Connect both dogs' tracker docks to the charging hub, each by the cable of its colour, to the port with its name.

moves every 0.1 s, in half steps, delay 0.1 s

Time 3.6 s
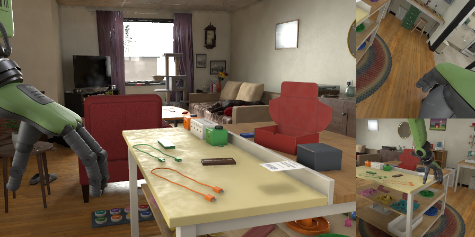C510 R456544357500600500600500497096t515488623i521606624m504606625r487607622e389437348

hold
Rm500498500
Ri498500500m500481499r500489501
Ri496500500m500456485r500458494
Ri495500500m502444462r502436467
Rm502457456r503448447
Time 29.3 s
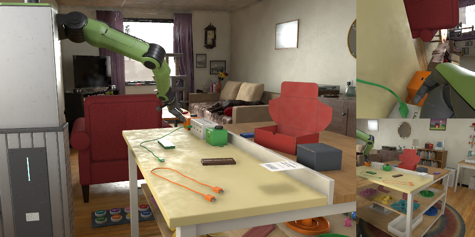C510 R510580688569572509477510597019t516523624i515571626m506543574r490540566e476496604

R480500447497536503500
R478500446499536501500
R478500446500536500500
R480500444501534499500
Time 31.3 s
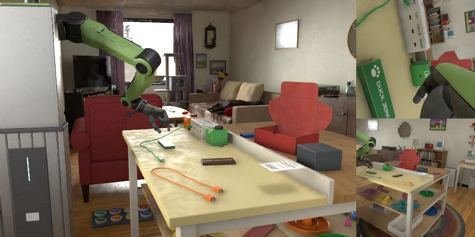C510 R485581624539573445586491550019t515523624i515571626m506543574r490540566e471502585

R485502459503522494500
R491500476501514496500
hold
hold
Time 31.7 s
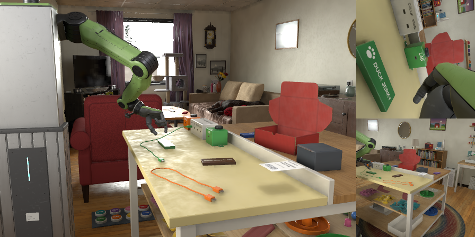C510 R482581616534573441592487537019t515523624i515571626m506543574r490540566e468505580

hold
hold
B496500494
B486500479
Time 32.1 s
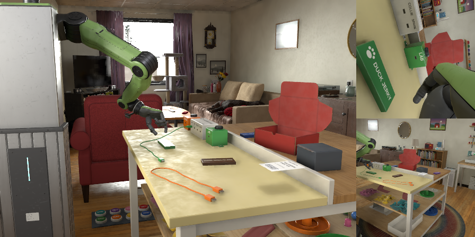C510 R482581616534573441592487537019t515523624i515571626m506543574r490540566e468505580

R499500496 B473501461
R500500489 B465502448
B463502446
B467501454
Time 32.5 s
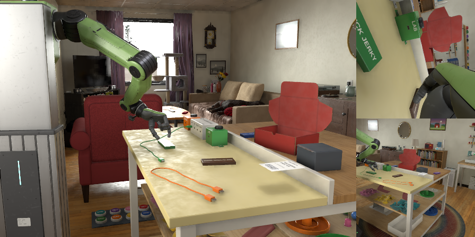C510 R486581588526573437596487525019t515523624i515571626m506543574r490540566e468506559

B478501470
B490500488
R500500511 B491500508
B481500527
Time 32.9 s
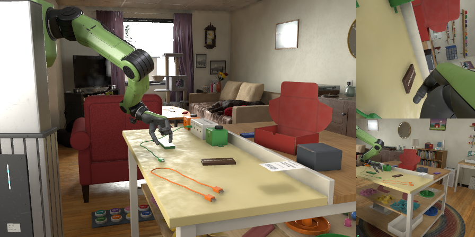C510 R487581570522573436597487518019t515523624i515571626m506543574r490540566e466505538

R500498500 B468499543
B457498556
B448497564
R500500500 B444497569
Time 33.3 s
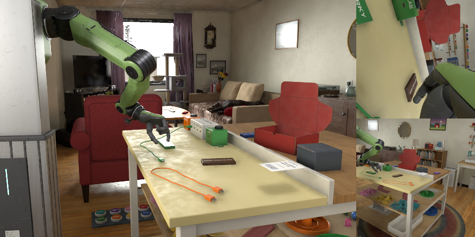C510 R484581573531573439594487531019t515523624i515571626m506543574r490540566e468506539

B445497569
B449497565
B455497556
B465498543
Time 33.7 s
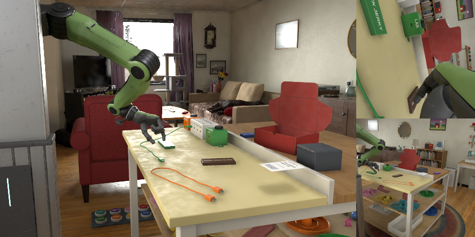C510 R480581575542573447586487550019t515523624i515571626m506543574r490540566e471506538

B478499527
R500502503 B491499510
R500502503
hold
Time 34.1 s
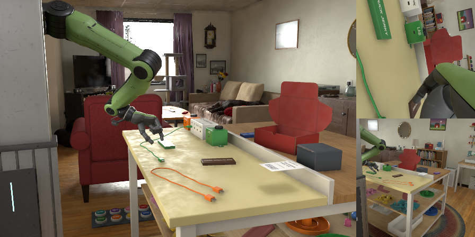C510 R479581575546573450582487555019t515523624i515571626m506543574r490540566e473506538

hold
hold
R506514492496504501500t500499500i500498499 B500500500
R512534486490510501500t500501501
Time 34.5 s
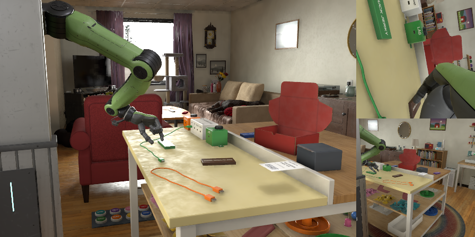C510 R479581575545573449582487555019t515523624i515571626m506543574r490540566e473506538

R519552479484516501500i500499500
R520560475483518503500t500501500
R516556479490512504500
R510542487499508504500
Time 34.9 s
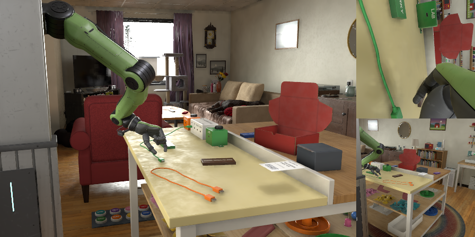C510 R483593570538567436588494546018t515524624i515570626m506543574r490540566e467514535

R504528493504504504500
R501518499
R500508500503500503500
hold
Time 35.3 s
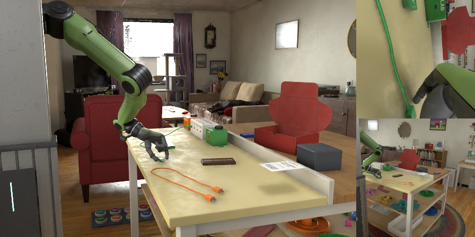C510 R484598569534569437590496544018t514524624i515570626m506543574r490540566e464518534

hold
hold
R499500504t502500501
R496500507t502503501i500495500
R497500506t501504501i499494500
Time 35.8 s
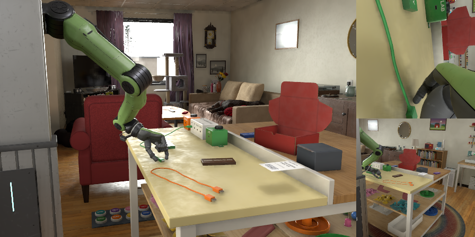C510 R483598570534570437590496544018t514524624i515570626m506543574r490540566e464518534

Rt502506500i500494500
Rt502507500i500493500
Rt502507500i501493500
Rt502506500i501493500
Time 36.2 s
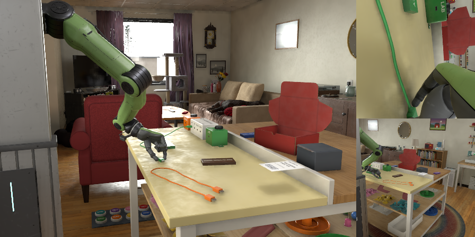C510 R483598570534570437590496544009t513529625i515563626m506543574r490540566e464518535

Ri500496499
Rt503512496i502488496m500500499r500500499
Rt504522492i504478491m501500497r500500497
Rt505530487i506472487
